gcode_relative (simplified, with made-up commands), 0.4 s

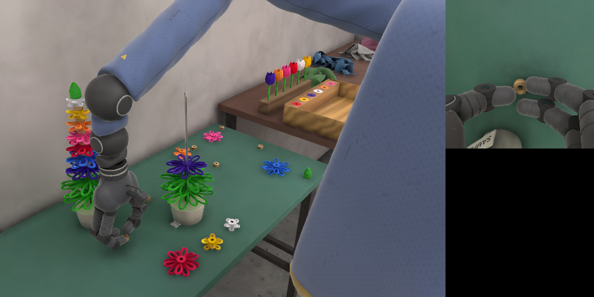R 574 276 28, 0 0 -100, -31 95 0, 5, tips 0 -16 159, 15 16 160, -15 7 159. Camera -119 553 674, 67 -56 -49, -63 -78 3

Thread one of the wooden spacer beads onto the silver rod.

G91 G1 X2.5 Y-5.5 Z84.2 A0.0 B0.0 C0.0 S0.0
